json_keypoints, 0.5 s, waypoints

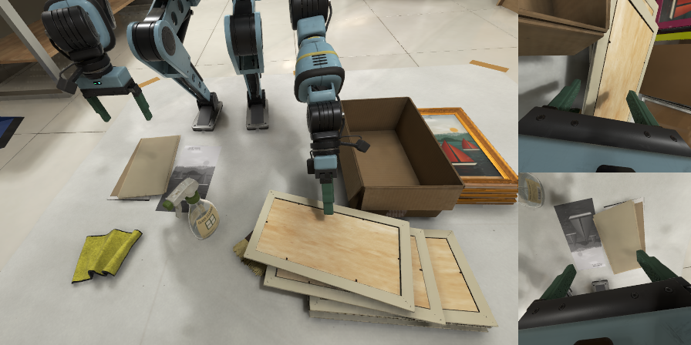R 341 -201 263, 0 0 -100, 0 -100 0, 110. L 517 328 110, 65 8 -75, 75 -23 62, 84. Camera 837 215 604, -65 -10 -76, -6 99 -8
{"right": {"points": [341.7, -201.0, 383.1, 341.2, -136.0, 263.2, 341.3, -266.0, 263.1]}, "left": {"points": [438.5, 317.6, 200.2, 555.7, 316.0, 142.4, 478.1, 339.6, 77.6]}}

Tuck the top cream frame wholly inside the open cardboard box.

{"right": {"points": [341.7, -201.1, 383.1, 341.3, -136.0, 263.2, 341.3, -266.0, 263.1]}, "left": {"points": [449.1, 320.7, 186.9, 566.5, 319.3, 129.4, 489.0, 342.2, 64.3]}}
